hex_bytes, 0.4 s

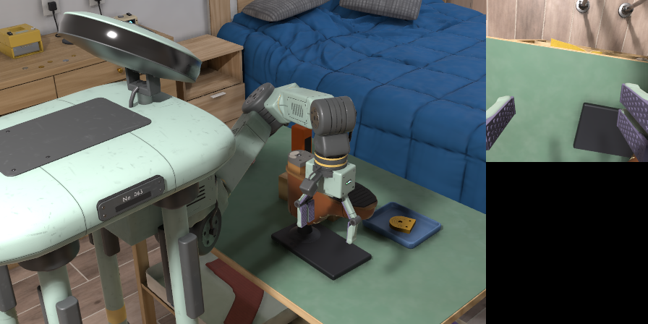R 146 742 1095, -1 100 -3, -75 1 66, 98. Base. Camera 951, -2 47 88, 100 4 0

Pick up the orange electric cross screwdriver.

52BB8668E85999436B72E800800800
